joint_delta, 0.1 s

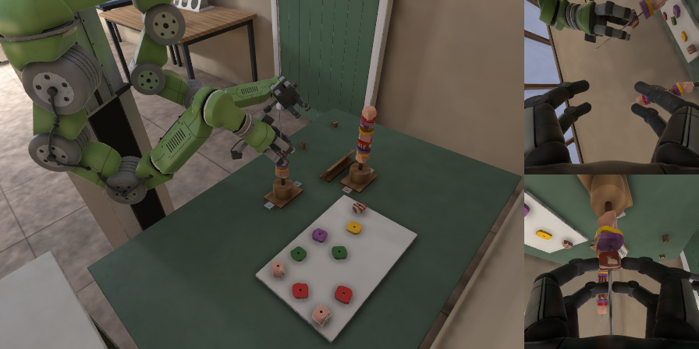R joints -21 -28 56 105 45 -108 -66, 486 9 156, 56 42 -71, -59 81 0, 23, tips 18 -20 131, 18 19 131, -18 7 128, -18 -7 128. L joints 37 -32 71 51 151 -126 -78, 463 188 214, 41 -87 28, 62 4 -79, 60, tips 18 38 139, 18 -38 138, -18 -38 138, -18 38 139. Torso joints 590. Base. Camera 649 -671 670, -26 72 -65, 96 28 -7

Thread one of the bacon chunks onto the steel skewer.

R500496481505487527484485t500505498i500491496m500500499r500501499 L500500500500500500500499t500500500i500500500m500500500r500500500 B500500500
